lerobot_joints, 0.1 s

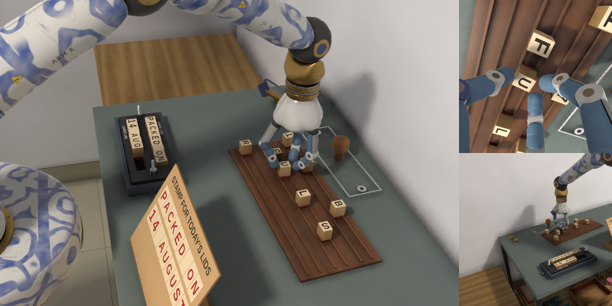R joints -14 56 0 68 1 57 16, 630 141 848, -1 1 -100, 100 -6 -1, 25, tips 0 -34 147, 12 6 147, -12 7 147. Torso joints 526. Base. Camera 270 -631 1499, 23 76 -61, 96 -27 3
{"j1.pos": -13.7, "j2.pos": 55.7, "j3.pos": -0.1, "j4.pos": 67.6, "j5.pos": 0.9, "j6.pos": 57.2, "j7.pos": 16.4, "grip.pos": 17, "thumb_x.pos": 0.0, "thumb_y.pos": -33.7, "thumb_z.pos": 146.9, "index_x.pos": 12.1, "index_y.pos": 6.5, "index_z.pos": 147.1, "middle_x.pos": -11.6, "middle_y.pos": 6.7, "middle_z.pos": 146.7, "t1.pos": 526.5, "forward.pos": 0.0, "left.pos": 0.0, "turn_left.pos": 0.0}

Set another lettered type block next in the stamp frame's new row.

{"j1.pos": -13.7, "j2.pos": 55.9, "j3.pos": -0.1, "j4.pos": 68.0, "j5.pos": 0.9, "j6.pos": 56.5, "j7.pos": 16.3, "grip.pos": 18, "thumb_x.pos": 0.0, "thumb_y.pos": -33.8, "thumb_z.pos": 146.8, "index_x.pos": 12.0, "index_y.pos": 6.3, "index_z.pos": 147.1, "middle_x.pos": -11.9, "middle_y.pos": 7.3, "middle_z.pos": 146.7, "t1.pos": 526.5, "forward.pos": -0.1, "left.pos": 0.1, "turn_left.pos": 0.0}
